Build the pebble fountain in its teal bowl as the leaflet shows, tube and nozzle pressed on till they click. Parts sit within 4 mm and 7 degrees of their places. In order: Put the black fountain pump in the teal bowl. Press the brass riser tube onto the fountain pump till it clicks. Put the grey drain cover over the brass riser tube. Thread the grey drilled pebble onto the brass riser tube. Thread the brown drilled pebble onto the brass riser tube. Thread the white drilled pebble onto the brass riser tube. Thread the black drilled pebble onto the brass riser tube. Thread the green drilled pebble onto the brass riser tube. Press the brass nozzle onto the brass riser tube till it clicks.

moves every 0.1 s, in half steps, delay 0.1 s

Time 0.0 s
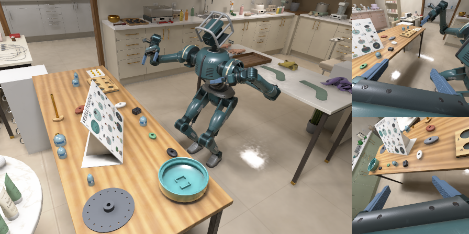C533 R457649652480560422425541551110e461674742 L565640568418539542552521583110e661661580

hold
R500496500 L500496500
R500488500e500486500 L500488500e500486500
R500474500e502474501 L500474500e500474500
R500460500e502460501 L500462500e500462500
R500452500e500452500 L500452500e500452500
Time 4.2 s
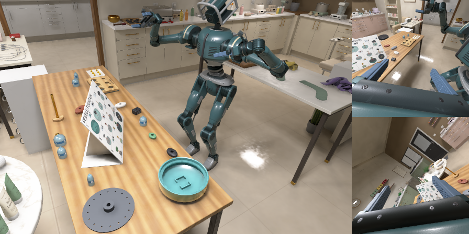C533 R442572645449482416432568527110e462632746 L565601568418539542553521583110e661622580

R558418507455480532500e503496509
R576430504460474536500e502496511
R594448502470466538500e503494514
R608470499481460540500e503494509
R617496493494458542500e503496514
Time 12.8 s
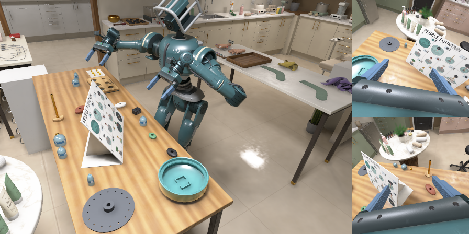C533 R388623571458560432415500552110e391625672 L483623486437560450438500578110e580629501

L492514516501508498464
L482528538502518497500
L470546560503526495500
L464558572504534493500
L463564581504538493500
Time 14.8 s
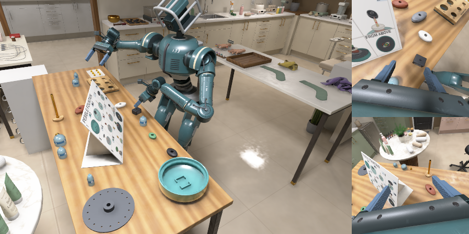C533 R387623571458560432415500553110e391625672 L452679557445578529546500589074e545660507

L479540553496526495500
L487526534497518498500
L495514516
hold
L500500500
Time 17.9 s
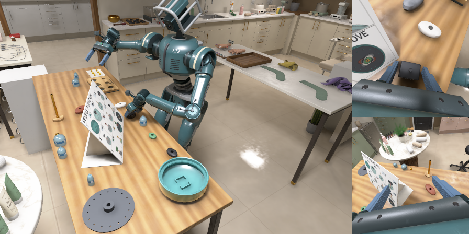C533 R387623571458560432415500552110e391625672 L437699559453581536561500579052e532665513

L500500500500500500460
L500500500500500500490
L500500500500500500490
L500500500500500500490
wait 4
L501476498
L502452497500498500500
L506434487500496500500
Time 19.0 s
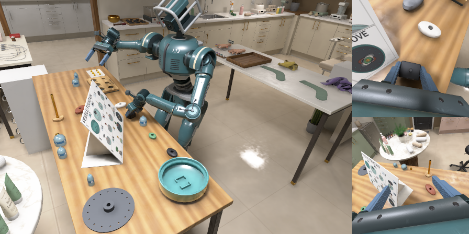C533 R387623571458560432415500552110e391625672 L437696559453581536561500579049e532663512

L516428475500494500500
L527422455500488500500
L538426439500484500500
L549442422500480500500
L555460412500476500500
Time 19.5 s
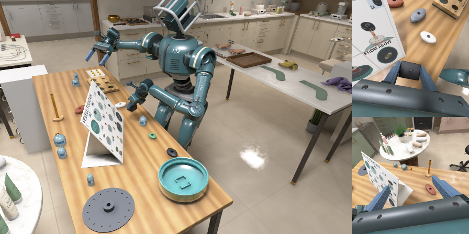C533 R387623571458560432415500552110e391625672 L442679550450581531554500584049e536656506

L560474408501474498500
L561484406501474498500
L561492404500474500500
L563496405500474500500
L563498405500474500500
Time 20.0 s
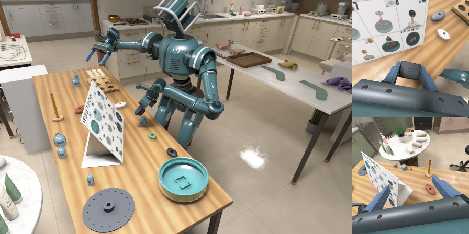C533 R387623571458560432415500552110e391625672 L458672526445581520533500594049e559649501

L563500405500474500500
L564500403500474500500
L564500403498474499500
L564500403498474499500
L564500403500474500500
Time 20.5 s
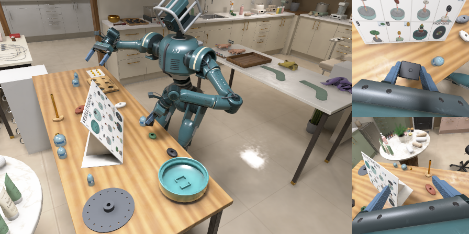C533 R387623571458560432415500552110e391625672 L475672500441581506510500599049e581640504

L564500403500474500500
L563502405500474500500
L563502405498472499500
L565502404498472499500
L565504404500474500500
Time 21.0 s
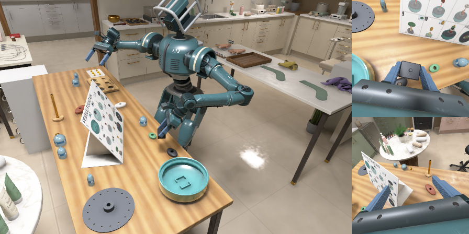C533 R387623571458560432415500552110e391625672 L492672475442581492486500599049e593631508

L565510404500474500500
L564518406500474500500
L563524407498474499500
L561534411498476499500
L559544414498476499500e491514496
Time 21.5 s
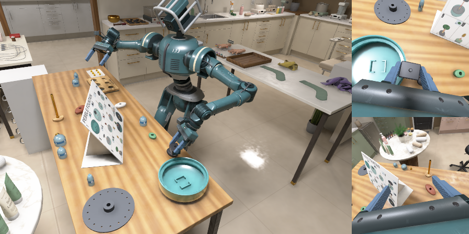C533 R387623571458560432415500552110e391625672 L509676450445581478463500593049e596628510

L553554423500478500500e484518492
L546558434500482500500
L531550453500486500500
L519536472498490499500
L509518487
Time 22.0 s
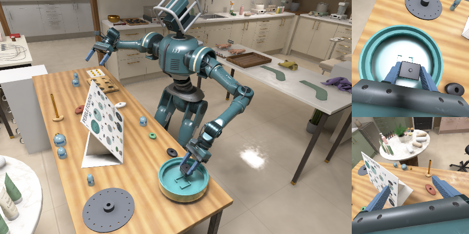C533 R387623570458560432415500552110e391625672 L522690430450581469446499584049e592634508

hold
hold
hold
hold
L491500492
L482502483
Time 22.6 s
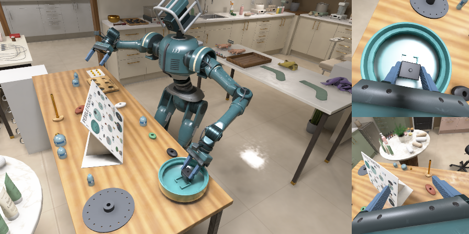C533 R387623571458560432415500552110e391625672 L523691429451581467445500584049e592634508

L476506482502502501500
L478510483
L484510487
L491510492
L498510496
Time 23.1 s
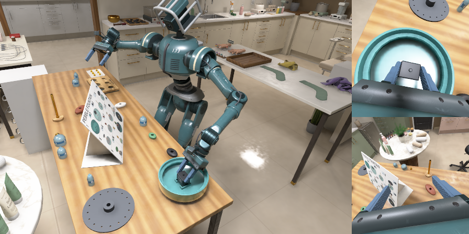C533 R387623571458560432415500552110e391625672 L518693425450581469446499584049e584639505

L500508500
L502506501
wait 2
L502504501
L502502501
L503500502
hold
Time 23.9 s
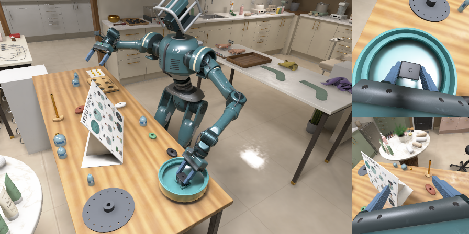C533 R387623571458560432415500552110e391625672 L517694424450581468446500584049e584639505

L503504502
hold
L502506501
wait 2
L500504500
L500502500
L499502497
hold
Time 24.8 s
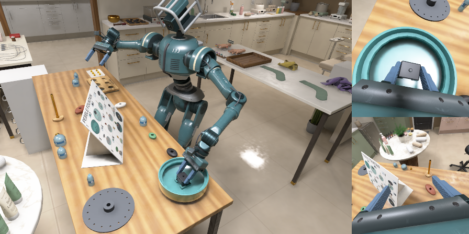C533 R387623571458560432415500552110e391625672 L518694425450581468446499584049e584639505

hold
L498500499
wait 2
L500500500
hold
L500502500
L500508500
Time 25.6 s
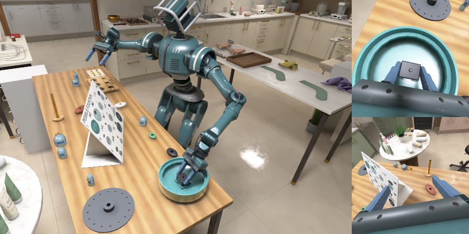C533 R387623571458560432415500552110e391625672 L518695424450581468446500584049e584640505

L500514500
L499512502
L499506502500500500517
L500500500
hold
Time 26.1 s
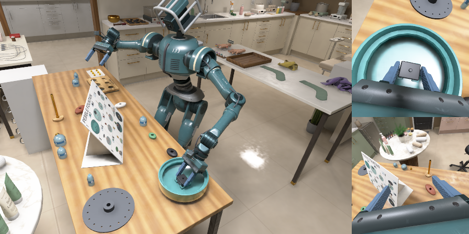C533 R387623571458560432415500552110e391625672 L518697424450581468446500584058e583640505

hold
hold
hold
R484516495501502498460 L505478503
R467536488504504498460 L508454505
R448556480504504498460 L510430511500496500500
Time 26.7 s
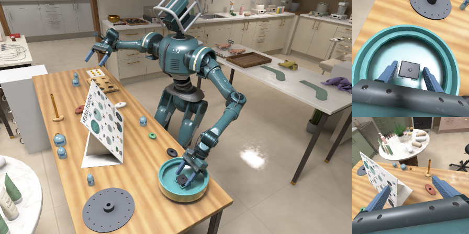C533 R384627569458561433416500554100e391626671 L519692425450581468446500584066e585638505

R435570474505506496460 L506420516499490502504
R429578473505508496460 L499408523496482502500
R428580472507508497465 L490404529498474503500
R427578473507506497500 L486400532498470503500
R427580473506506494500 L485400533498466503500
